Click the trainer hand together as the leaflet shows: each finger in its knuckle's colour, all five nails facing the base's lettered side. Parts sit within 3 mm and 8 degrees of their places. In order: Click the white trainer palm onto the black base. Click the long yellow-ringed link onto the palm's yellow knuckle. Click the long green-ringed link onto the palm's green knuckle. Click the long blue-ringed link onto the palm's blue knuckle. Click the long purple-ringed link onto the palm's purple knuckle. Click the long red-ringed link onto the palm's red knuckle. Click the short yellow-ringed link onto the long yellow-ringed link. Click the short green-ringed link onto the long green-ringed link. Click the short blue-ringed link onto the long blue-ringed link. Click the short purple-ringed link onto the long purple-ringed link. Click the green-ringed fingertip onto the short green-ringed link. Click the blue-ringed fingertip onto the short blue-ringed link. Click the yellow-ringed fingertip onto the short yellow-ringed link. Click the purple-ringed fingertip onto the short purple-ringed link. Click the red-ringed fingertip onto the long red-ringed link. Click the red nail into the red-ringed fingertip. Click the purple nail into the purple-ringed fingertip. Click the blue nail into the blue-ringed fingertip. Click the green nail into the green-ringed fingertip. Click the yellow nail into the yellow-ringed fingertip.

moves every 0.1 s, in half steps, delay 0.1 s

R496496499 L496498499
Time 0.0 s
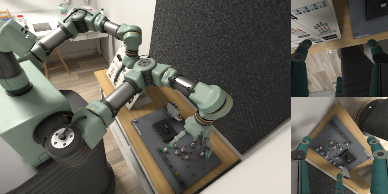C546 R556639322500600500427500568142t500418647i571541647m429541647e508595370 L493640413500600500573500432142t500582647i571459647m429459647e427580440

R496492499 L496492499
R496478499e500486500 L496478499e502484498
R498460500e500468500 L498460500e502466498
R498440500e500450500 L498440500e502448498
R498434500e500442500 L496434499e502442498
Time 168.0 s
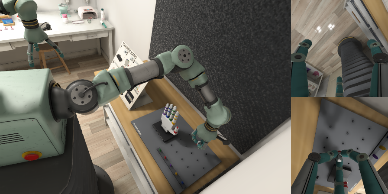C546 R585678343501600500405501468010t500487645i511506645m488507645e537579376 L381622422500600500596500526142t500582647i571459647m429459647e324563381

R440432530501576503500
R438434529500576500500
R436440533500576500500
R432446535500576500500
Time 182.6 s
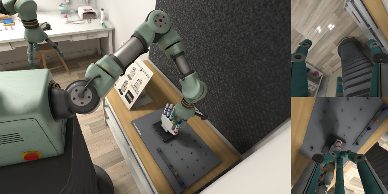C546 R557661358500600501415500448001t500492647i507505646m493505646e514560394 L381622422500600500596500526142t500582647i571459647m429459647e324563381

R498496499t500496499i503501499m497501499
R498490496t500493500i507503500m493503500
R497468491t500491500i508504500m491504500
R495448475i507503501m493504501
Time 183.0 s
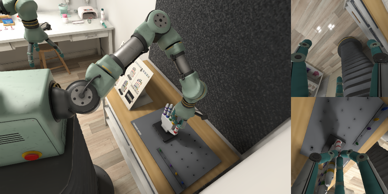C546 R557660358500600500415500448011t500486646i511507645m489507646e514560394 L381622422500600500596500526142t500582647i571459647m429459647e324563381

R490460441500500500500m496502501
R481496407m498501501
R479544392
R483580394i501501500
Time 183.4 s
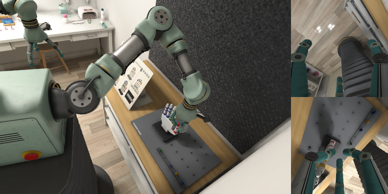C546 R555656348500600500415500448022t500480646i516509646m483510647e515556390 L381622422500600500596500526142t500582647i571459647m429459647e324563381

R485600405
R484608411
R481610414498500499500
R481608419
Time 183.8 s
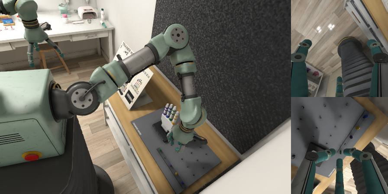C546 R553673333499600501415500448023t500480646i517510646m483510647e529565380 L381622422500600500596500526142t500582647i571459647m429459647e324563381

R484596428
R488578445
R494548465
R496522483
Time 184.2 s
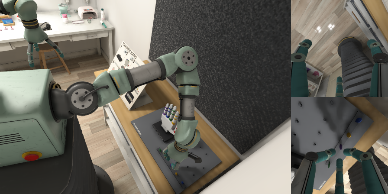C546 R550689321499600500415500448023t500480646i517510646m483510647e540578369 L381622422500600500596500526142t500582647i571459647m429459647e324563381

hold
hold
hold
hold
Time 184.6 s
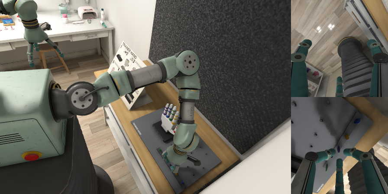C546 R550691320500600500415500448023t500480646i517510646m483510647e541581367 L381622422500600500596500526142t500582647i571459647m429459647e324563381

R499508497t500504500i497498500m504497500
R498516496
R498524496m505497500
R498522496t500504500i496498500m505497499
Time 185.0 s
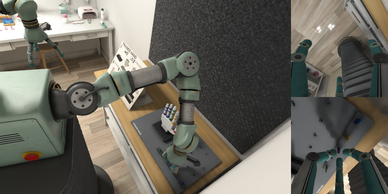C546 R550692320500600500415500448017t500484646i515509646m486508647e542581366 L381622422500600500596500526142t500582647i571459647m429459647e324563381

R499516497t500504501i496498501m505497500
Rt500504500i496498500m505498500
R498500499t500505500i496497500m504498500
Rt500505500i495497500m505497500
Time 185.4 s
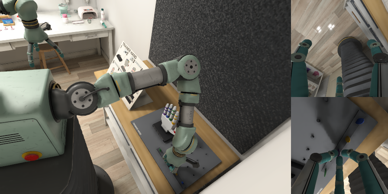C546 R550695320500600500415500448008t500488647i511507647m491505647e543583365 L381622422500600500596500526142t500582647i571459647m429459647e324563381

Rt500505500i496497500m505497500
Rt500500499i495497500m500499500
Rt500502499i498498499m503498498
Rt500507496i492495495m509494494
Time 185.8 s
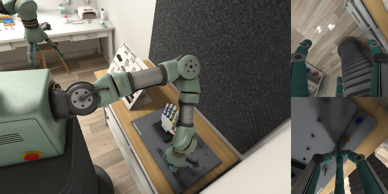C546 R550695320500600500415500448002t500490647i508505648m493504648e543583365 L381622422500600500596500526142t500582647i571459647m429459647e324563381

Rt500512494i488493491m515492490
Rt500511495i489494492m513492492
hold
hold
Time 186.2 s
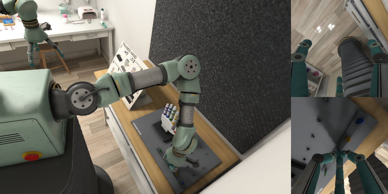C546 R550695320500600500415500448000t500492646i507504646m494504647e543583365 L381622422500600500596500526142t500582647i571459647m429459647e324563381

R498470499
R498440503
R494410525
R491396547
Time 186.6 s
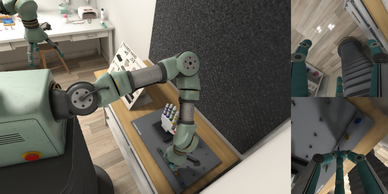C546 R550690321500600500415500448000t500492647i507504646m494504647e542581367 L381622422500600500596500526142t500582647i571459647m429459647e324563381

R488390566
R486388574t500510495i488493493m512491492
R487388575t500511494i487492492m514490491
R487390575t500513493i485491490m515489489
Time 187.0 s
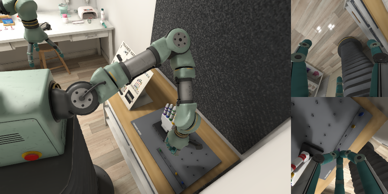C546 R549672332500600500415500448000t500492647i507504646m494504647e532568378 L381622422500600500596500526142t500582647i571459647m429459647e324563381

R487390575m516489489
R487390575
R486390574
R486390577
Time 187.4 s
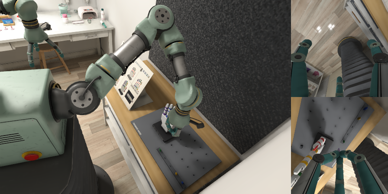C546 R547654345500600500415500448000t500492647i507504646m495504647e516555389 L381622422500600500596500526142t500582647i571459647m429459647e324563381

R486394581
R484400587
R483418596
R481442607
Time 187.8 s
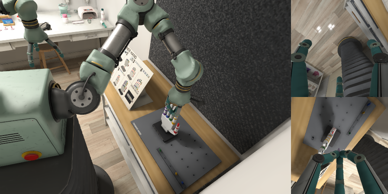C546 R544636359500600500415500448000t500492647i507504646m495504647e498546396 L381622422500600500596500526142t500582647i571459647m429459647e324563381

R482484610502498501500
R484524602
R489554569
R494564534
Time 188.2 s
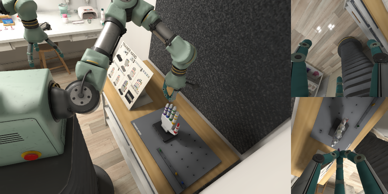C546 R542634377500600500415500447000t500492647i507504646m495504647e484547403 L381622422500600500596500526142t500582647i571459647m429459647e324563381

R497546508
Rm515488489
R498504496
hold
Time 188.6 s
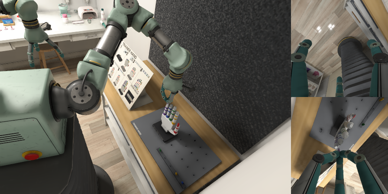C546 R541642380500600500415500447000t500492647i507504646m495504647e484554407 L381622422500600500596500526142t500582647i571459647m429459647e324563381

R497498498500500500500
hold
hold
R501502498
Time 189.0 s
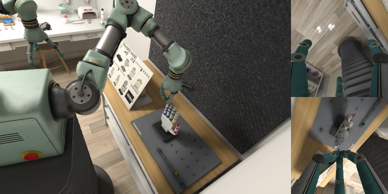C546 R541642380500600500415500447000t500492647i507504646m495504647e484554407 L381622422500600500596500526142t500582647i571459647m429459647e324563381

R501506498
R501508498
R501508498
R503510499
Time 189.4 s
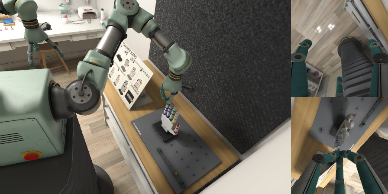C546 R541644381500600500415500447000t500492647i507504646m495504647e485555407 L381622422500600500596500526142t500582647i571459647m429459647e324563381

R503510499
R504510500
R503508499
R502510501
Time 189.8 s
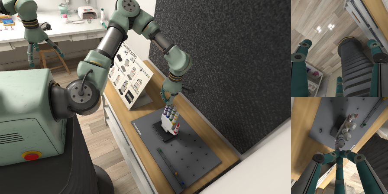C546 R542646381500600500415500447000t500492647i507504646m495504647e486556408 L381622422500600500596500526142t500582647i571459647m429459647e324563381

R500510500
R499512497
R499510497
hold
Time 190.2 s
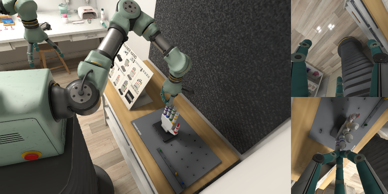C546 R543648381500600500415500447000t500492647i507504646m495504647e486558408 L381622422500600500596500526142t500582647i571459647m429459647e324563381

R499496497
hold
hold
hold
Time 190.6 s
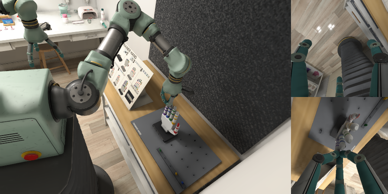C546 R543648381500600500415500447000t500492647i507504646m495504647e487558408 L381622422500600500596500526142t500582647i571459647m429459647e324563381

Rt500514492m515487488
R497498498
hold
R497502498
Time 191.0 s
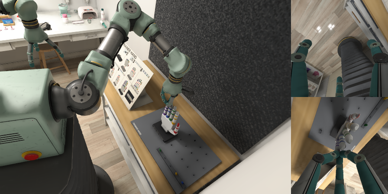C546 R543648381500600500415500447000t500492647i507504646m495503647e487558408 L381622422500600500596500526142t500582647i571459647m429459647e324563381

R499506497
R499510497
R499514497
R499518497
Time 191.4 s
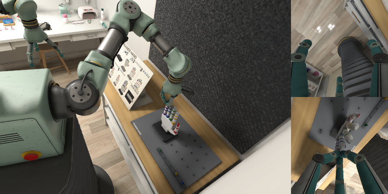C546 R542648381500600500415500447000t500492646i506504646m495504646e487558409 L381622422500600500596500526142t500582647i571459647m429459647e324563381

R499522497
R499526497t500512493i485490490m516490489
R501498498500500500500
R501498498
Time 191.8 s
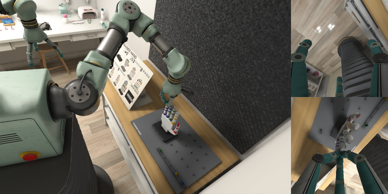C546 R542649381501600500415501447000t500493645i506505646m495504646e487559409 L381622422500600500596500526142t500582647i571459647m429459647e324563381

hold
hold
hold
hold
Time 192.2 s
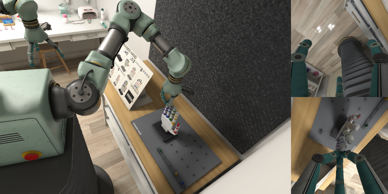C546 R543649381500600500415500447000t500492646i506504646m495504646e487559409 L381622422500600500596500526142t500582647i571459647m429459647e324563381

R497500498t500510495i488493493m512492492
R498498496t500503499i496498498m504497498
R498498496501500503500t500499500i501500500m499500500
R499496497t500498500i502501500m498501500
Rt500497500i503502500m497502500
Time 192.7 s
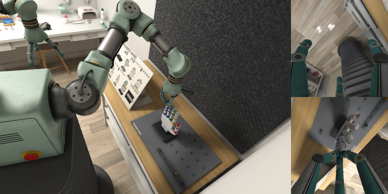C546 R543648381500600500415500447001t500491647i507505646m494504647e487558409 L381622422500600500596500526142t500582647i571459647m429459647e324563381

R498492499500500500500t500496500i504502500m497502500
R498470496t500490500i509505500m490506500
R497448493501504498500t500492500m491505500
R501440479500526500500m493503500
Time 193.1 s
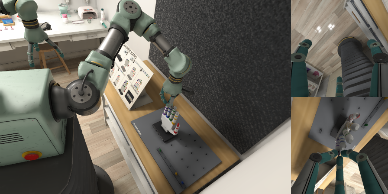C546 R543648381499600500415500447011t500485647i511507646m490507646e487558408 L381622422500600500596500526142t500582647i571459647m429459647e324563381

R506448466500550500500
R511464450500570500500
R515476440500578500500
R514486433500580500500
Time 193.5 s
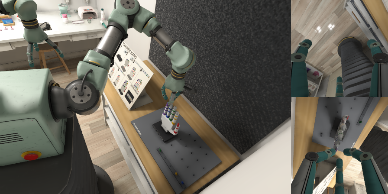C546 R543639377500600500405500467023t500480647i517510646m483510647e486555407 L381622422500600500596500526142t500582647i571459647m429459647e324563381

R516492432500580500500
R515500429500580500500
R514506430500580500500
R514512430500580500500
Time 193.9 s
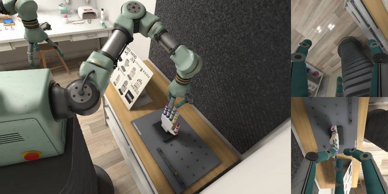C546 R546638366500600500401500514024t500480647i517510646m483510647e493559406 L381622422500600500596500526142t500582647i571459647m429459647e324563381

R513518435500580500500
R515524436500580500500
R513530439500580500500
R512536441500580500500
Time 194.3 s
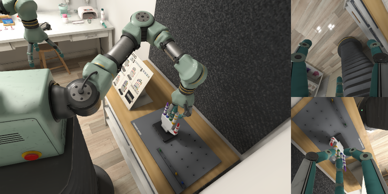C546 R549641355500600500418500557024t500480647i517510646m483510647e503567405 L381622422500600500596500526142t500582647i571459647m429459647e324563381

R511538443500580500500
R511540445500580500500
R511542445500580500500
R510544447500580500500
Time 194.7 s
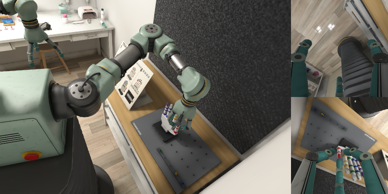C546 R551647346500600500453500588024t500480647i517510646m483510647e512577402 L381622422500600500596500526142t500582647i571459647m429459647e324563381

R510544447500580500500
R510542447500580500500
R510542447500580500500
R510544447501580498500
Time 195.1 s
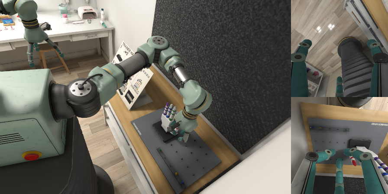C546 R553655338500600500498500600024t500480647i517510646m483510647e520586397 L381622422500600500596500526142t500582647i571459647m429459647e324563381

R510544447498580499500
R512544448498580499500
R512542448500580500500
R510544447501580498500
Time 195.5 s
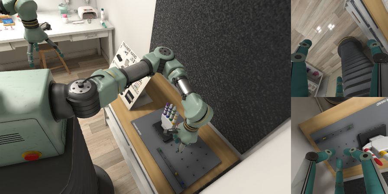C546 R555663329500600500543500590024t500480647i517510646m483510647e527595391 L381622422500600500596500526142t500582647i571459647m429459647e324563381

R510544447501580498500
R510544447498580499500
R509542449500580500500
R511542450500580500500
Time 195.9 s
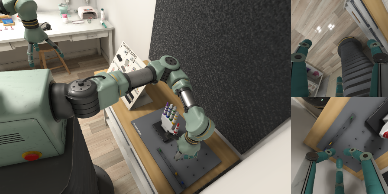C546 R557671321500600500579500561024t500480647i517510646m483510647e532600384 L381622422500600500596500526142t500582647i571459647m429459647e324563381

R511542450500580500500
R512544448498580499500
R510544447498580499500
R510544447498582499500
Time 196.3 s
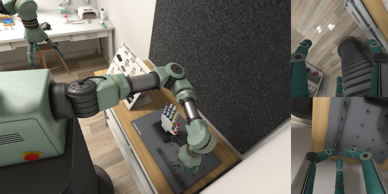C546 R559679312500600500598500519024t500480647i517510646m483510647e538603376 L381622422500600500596500526142t500582647i571459647m429459647e324563381

R511544450500580500500
R511544453500578500500
R508540458500572500500e526484445
R504528472498550499500e517484463
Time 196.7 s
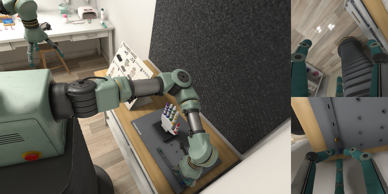C546 R561687304500600500596500473024t500480647i517510646m483510647e543604366 L381622422500600500596500526142t500582647i571459647m429459647e324563381

hold
hold
hold
R498498499501500498500
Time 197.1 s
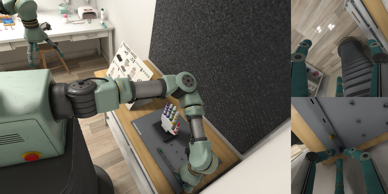C546 R562691301500600499588500452024t500480647i517510646m483510647e545601361 L381622422500600500596500526142t500582647i571459647m429459647e324563381

R499498497
hold
hold
hold
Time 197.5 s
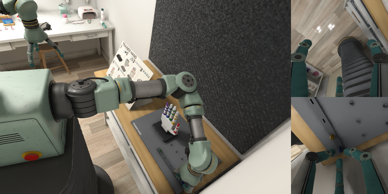C546 R562691301500600499588499452024t500480647i517510646m483510647e545601361 L381622422500600500596500526142t500582647i571459647m429459647e324563381

R498506499t500504500i497498500m503498500
R498516499502500501500t500505500i496498500m504498500
R498522499t500505500i496498500m504498500
R498522499t500505500i496497500m504498500e507492485
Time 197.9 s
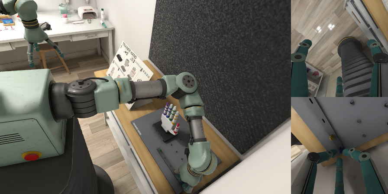C546 R562692301500600500588500452017t500484647i515509646m486508647e545601360 L381622422500600500596500526142t500582647i571459647m429459647e324563381

R497514498t500505500i496497500m504497500
Rt500505500i496497500m504497500
Rt500505500i496498500m505497500
Rt500505500i496498500m505498500
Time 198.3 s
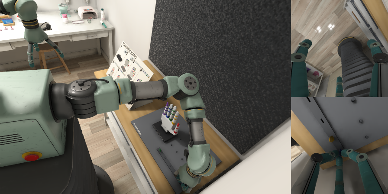C546 R562695301500600500588500452007t500490647i511506647m490506647e546600358 L381622422500600500596500526142t500582647i571459647m429459647e324564381

Rt500505500i496498500m505498500
Rt500504500i498499500m505497500
Rt500505497i494496496m507496496
Rt500509494i488493492m513492491
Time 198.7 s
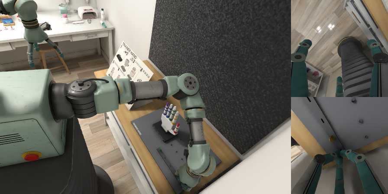C546 R562695301500600500588500452001t500493648i509505648m493504648e546600358 L381622422500600500596500526142t500582647i571459647m429459647e324563381

R501500498t500513492i483490488m517490487
Ri484491489
Rt500512493
Rm515491489
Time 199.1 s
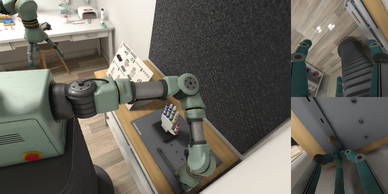C546 R562695301500600500588500452000t500494646i508504646m494504647e546600358 L381622422500600500596500526142t500582647i571459647m429459647e324563381

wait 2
R497468501
R495438511
R488412537
R482406569
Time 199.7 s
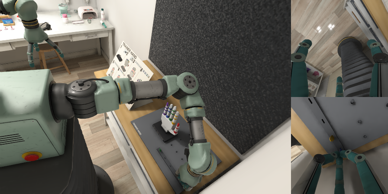C546 R562691301500600500588500452000t500494646i507504646m494504646e545600361 L381622422500600500596500526142t500582647i571459647m429459647e324564381

R475404594
R473406604
R472408606
R473408604
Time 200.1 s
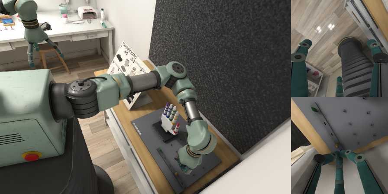C546 R559676315500600499588499452000t500494646i507504646m494504646e536601379 L381622423500600500596500526142t500582647i571459647m429459647e324564381

R473408604
R473408604
R472408606
R472408606
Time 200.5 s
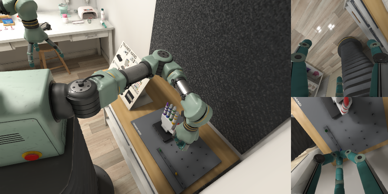C546 R555661333500600499588499452000t500494646i507504646m494504646e523597395 L381622422500600500596500526142t500582647i571459647m429459647e324563381

R473408604
R473408604
R474408602e408444550
R473410604
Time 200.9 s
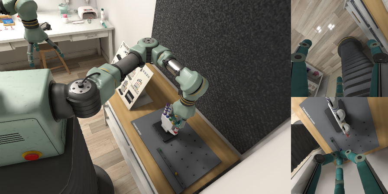C546 R550646351500600500588499452000t500494646i507504646m494504646e508590406 L381622422500600500596500526142t500582647i571459647m429459647e324563381

R474420607
R472440606t500509494i488493492m513492490
R481486578t500511494i486492491m515491490
R487528542t500509495i488493492m513492491
